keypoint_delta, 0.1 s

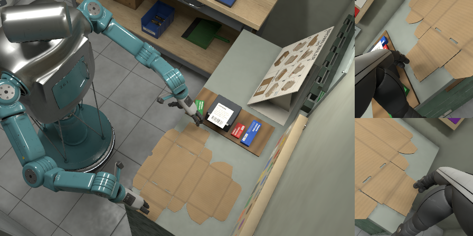R -62 1296 328, -3 97 22, 85 14 -51, 96, tips 15 -11 124, 21 103 125, 4 104 125. L 131 1306 708, -11 99 13, -85 -16 50, 96, tips 15 28 114, 21 -121 114, 4 -122 115. Base. Camera 2209, 7 88 47, 100 -8 0

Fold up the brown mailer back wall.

R546493491501499504501501503t500500500i500502499m500500500 L536493468505502502504499501t501500500i500499500m500500500 B500500500
